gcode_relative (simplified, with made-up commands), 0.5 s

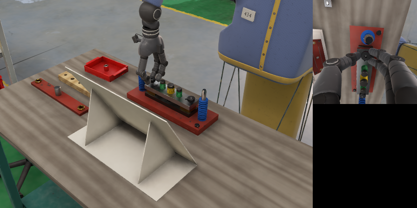R 555 -204 953, -1 0 -100, -100 -4 1, 20, tips 0 -22 176, 15 20 178, -15 20 178. Camera 1372 626 1651, -58 -57 -58, -70 72 -1

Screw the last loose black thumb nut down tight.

G91 G1 X0.0 Y0.1 Z0.0 A0.0 B0.0 C0.0 S30.4
M100 (thumb) 0.0 -4.4 0.2
M100 (index) 0.0 5.1 0.1
M100 (middle) 0.0 4.7 0.1
